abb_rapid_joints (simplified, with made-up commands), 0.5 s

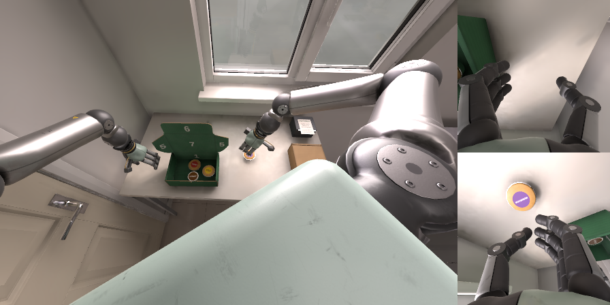R joints 85 75 -116 119 -44 -18 4, 444 -331 114, 27 16 -95, -52 85 0, 3, tips 0 -12 145, 23 12 147, 0 9 147, -23 8 146. L joints 84 18 -111 66 -63 3 18, 624 135 94, 5 -4 -100, 54 84 -1, 79, tips 0 49 145, 23 -48 146, 0 -47 147, -23 -47 147. Torso joints 895. Base. Head -30 58. Camera 115 -37 758, 46 -27 -85, -50 -86 0
T_ROB_R: MoveAbsJ [85.4,75.4,-116.2,119.5,-44.3,-17.8,3.8], v10, fine, tool0;
T_ROB_R: g_MoveTo 2.8;
T_ROB_R: Set_thumb [0.0,-11.9,144.9];
T_ROB_R: Set_index [23.0,12.1,146.9];
T_ROB_R: Set_middle [0.0,8.6,146.6];
T_ROB_R: Set_ring [-23.0,8.0,146.4];
T_ROB_L: MoveAbsJ [84.0,18.5,-110.8,66.4,-63.2,2.8,17.6], v10, fine, tool0;
T_ROB_L: g_MoveTo 78.8;
T_ROB_L: Set_thumb [0.0,49.1,144.9];
T_ROB_L: Set_index [23.0,-47.6,146.2];
T_ROB_L: Set_middle [0.0,-47.5,146.6];
T_ROB_L: Set_ring [-23.0,-47.5,146.8];
Set_torso [895.5];
Set_base [0.0,0.0,0.0];
Set_head [-30.1,57.8];

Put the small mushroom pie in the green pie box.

T_ROB_R: MoveAbsJ [85.5,71.0,-116.2,115.1,-49.0,-15.6,5.5], v40, fine, tool0;
T_ROB_R: g_MoveTo 45.2;
T_ROB_R: Set_thumb [0.0,-34.0,145.0];
T_ROB_R: Set_index [23.0,31.7,146.9];
T_ROB_R: Set_middle [0.0,31.8,146.6];
T_ROB_R: Set_ring [-23.0,31.6,146.4];
T_ROB_L: MoveAbsJ [84.0,18.5,-110.8,66.4,-63.2,2.7,17.6], v10, fine, tool0;
T_ROB_L: g_MoveTo 79.5;
T_ROB_L: Set_thumb [0.0,49.2,144.8];
T_ROB_L: Set_index [23.0,-48.0,146.2];
T_ROB_L: Set_middle [0.0,-47.8,146.6];
T_ROB_L: Set_ring [-23.0,-47.8,146.8];
